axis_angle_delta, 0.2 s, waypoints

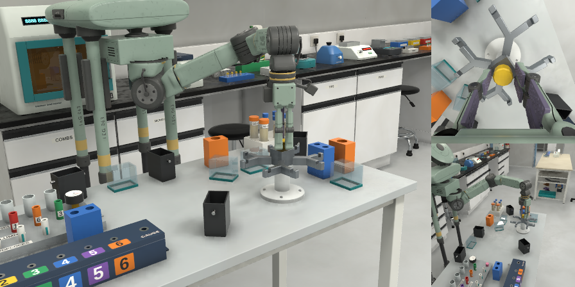R 792 70 951, 1 0 -100, 83 -56 1, 41. Base. Camera 1659 -730 1302, -79 54 -29, 58 82 -4

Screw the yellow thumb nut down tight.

position: 0.0 -0.1 0.0; rotation: 0.00 0.00 1.00 27.1
base: 0.0 0.0 0.0
